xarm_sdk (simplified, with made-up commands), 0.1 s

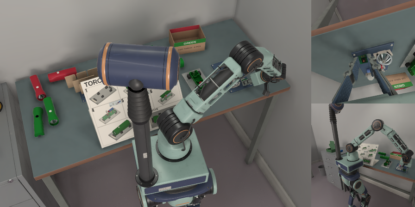R 379 -480 38, 56 11 -82, -18 98 1, 25. Base. Camera -670 190 1355, 61 -11 -79, -21 -98 -3
arm.set_servo_cartesian([378.7, -479.8, 38.0, 179.6, 35.1, -169.9])
arm.set_gripper_position(157)
base.move(0.0, 0.0, 0.0)

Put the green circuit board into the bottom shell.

arm.set_servo_cartesian([381.8, -478.6, 35.1, 179.8, 35.1, -169.9])
